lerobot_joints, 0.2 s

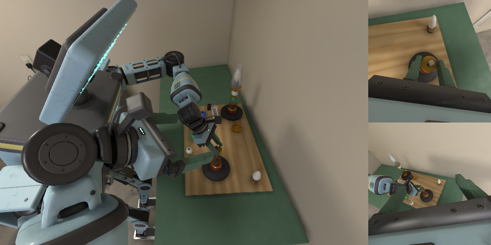R joints 114 52 -30 130 -94 95 44, 412 -199 1322, 74 44 -50, 51 -86 0, 110. L joints 112 25 -98 111 -128 66 69, 528 10 955, 53 -27 -81, -45 -89 0, 35. Torso joints 441. Base. Camera 419 -413 1598, -3 68 -74, 100 -4 -8
{"right_j1.pos": 113.7, "right_j2.pos": 52.1, "right_j3.pos": -29.8, "right_j4.pos": 129.9, "right_j5.pos": -93.5, "right_j6.pos": 95.0, "right_j7.pos": 44.2, "right_grip.pos": 100, "left_j1.pos": 111.8, "left_j2.pos": 25.3, "left_j3.pos": -98.5, "left_j4.pos": 110.9, "left_j5.pos": -127.9, "left_j6.pos": 65.6, "left_j7.pos": 68.9, "left_grip.pos": 32, "t1.pos": 440.8, "forward.pos": 0.0, "left.pos": 0.0, "turn_left.pos": 0.0}

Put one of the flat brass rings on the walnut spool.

{"right_j1.pos": 113.6, "right_j2.pos": 52.1, "right_j3.pos": -29.8, "right_j4.pos": 130.0, "right_j5.pos": -93.5, "right_j6.pos": 94.9, "right_j7.pos": 44.2, "right_grip.pos": 100, "left_j1.pos": 107.6, "left_j2.pos": 24.7, "left_j3.pos": -100.9, "left_j4.pos": 109.2, "left_j5.pos": -133.4, "left_j6.pos": 63.1, "left_j7.pos": 70.5, "left_grip.pos": 27, "t1.pos": 441.1, "forward.pos": 0.0, "left.pos": 0.0, "turn_left.pos": 0.0}
